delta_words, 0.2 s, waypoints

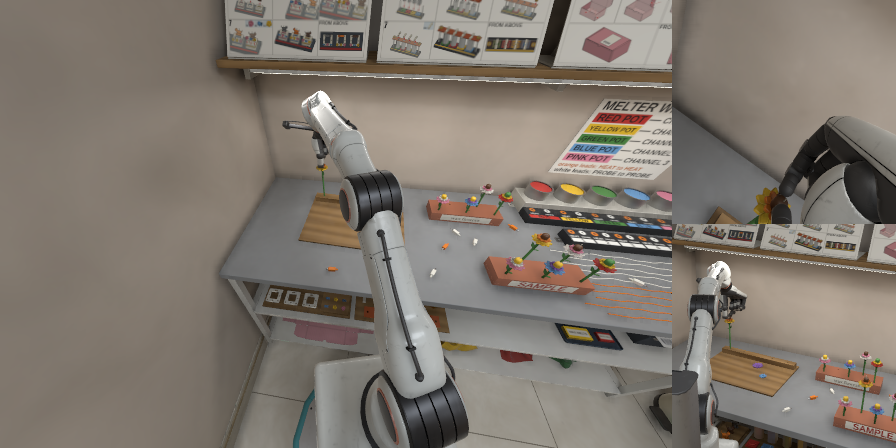R -56 493 853, 0 100 0, 13 0 99, 3, tips 24 48 155, 26 80 157, 9 64 89, -15 61 79, -32 59 72. Base. Camera 688, 0 71 71, 100 0 0

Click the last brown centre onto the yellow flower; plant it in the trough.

R up 1 tipaway 0 close 3t502517492i502485492m500500501r500500500l501500500 B500500500
